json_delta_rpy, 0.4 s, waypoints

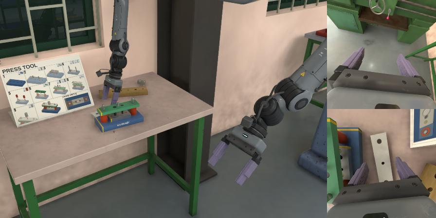R 259 -503 65, 34 -3 -94, -11 -99 0, 77. L 528 378 260, 73 -13 -67, -17 -98 0, 94. Base. Camera 1185 748 854, -64 -60 -48, -69 73 1

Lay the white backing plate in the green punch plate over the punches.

{"right": {"position": {"x": 0.0, "y": -0.7, "z": -21.0}, "rotation": {"roll": -0.2, "pitch": -0.1, "yaw": -0.1}}, "left": {"position": {"x": 0.1, "y": -0.2, "z": 0.0}}}
